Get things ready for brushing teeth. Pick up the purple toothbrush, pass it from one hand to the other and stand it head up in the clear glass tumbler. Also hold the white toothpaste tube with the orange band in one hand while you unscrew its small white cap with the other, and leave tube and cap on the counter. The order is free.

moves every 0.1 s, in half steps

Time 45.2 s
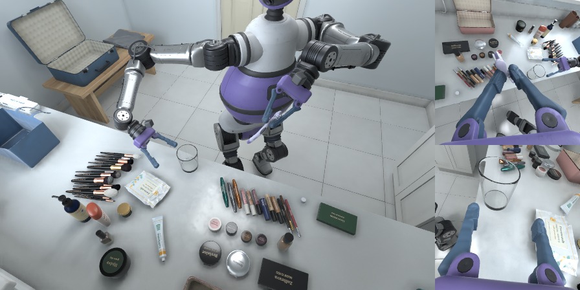C550 R447680383575549456449500414100e414630484 L532616364441561448419457540007e627606437

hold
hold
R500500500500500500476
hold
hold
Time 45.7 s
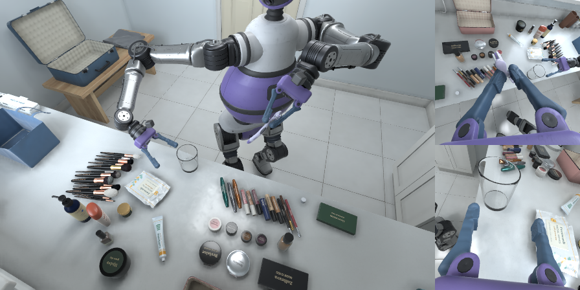C550 R447681383575550456450500414099e414630484 L532616364441561448419457540007e627606437

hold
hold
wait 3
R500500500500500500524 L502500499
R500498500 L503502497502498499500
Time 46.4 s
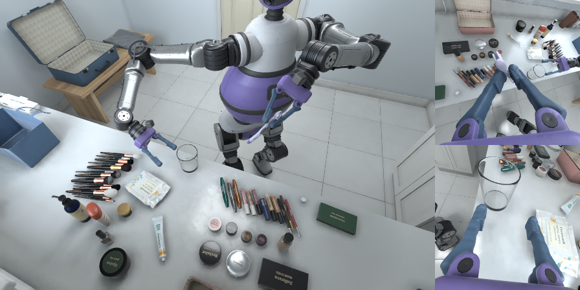C550 R447680383575549456450500414076e414630484 L532616363441562448419457540007e627606437

R503492503500498500500 L505504496
R504482507499496498500 L506506495
R509468511497496497500 L510508494503500500500
R515454514499494496500 L512508492
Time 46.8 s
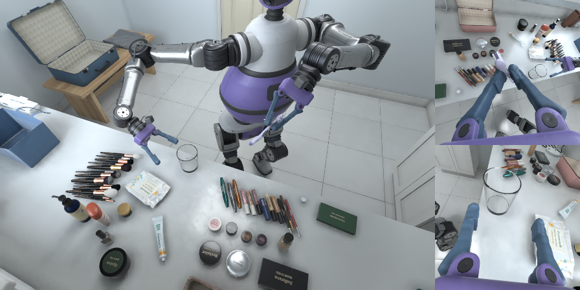C550 R448676385576548457451500413100e414630485 L534617362442563448419457539007e627606437

R514448517499492496500 L510508494502500499500
R513450515499492496500e503496516 L508506493502498499500
R510462512499494496500e502500509 L506504495
R507476508497496497500e502502509 L503502497
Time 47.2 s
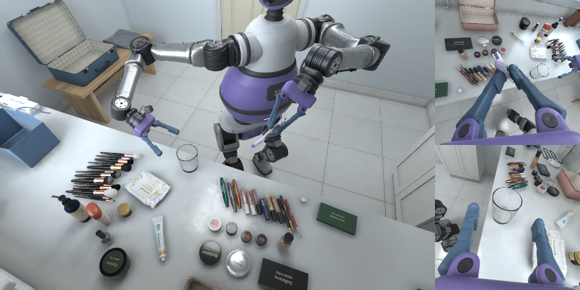C550 R451666388580546461456500410100e415628488 L536619361443564448418457538007e627607437

R503488503
hold
hold
hold
R506508498
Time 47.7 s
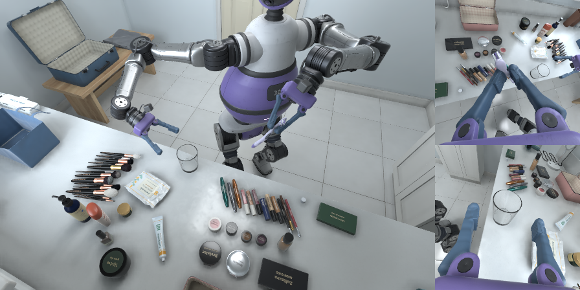C550 R451664388580545461457500410100e415628489 L536619361443564448418457538007e627607437

R513516494
R522526489
R531536487
R538540483
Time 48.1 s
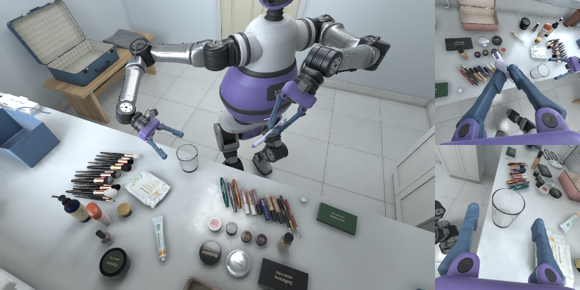C550 R456670386581545461457500410100e415629486 L536619361443563448418457538007e627607437

R544540478
R547534478
R544526480
R537520484500500500500
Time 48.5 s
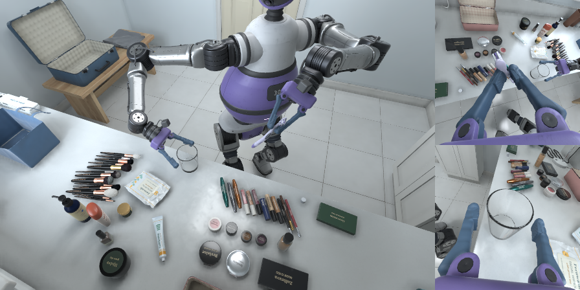C550 R466678381581545461457500410100e413631479 L536619361443564448418457538007e627607437

R529516488
R518510490
R510506494
hold
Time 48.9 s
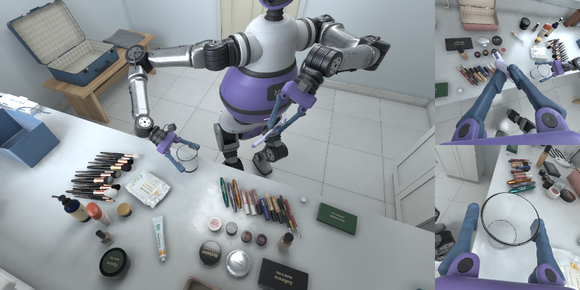C550 R471680379581545462457500410100e413631476 L536619361443563448418457538007e627607437

hold
R500500500500500500476
hold
hold
hold
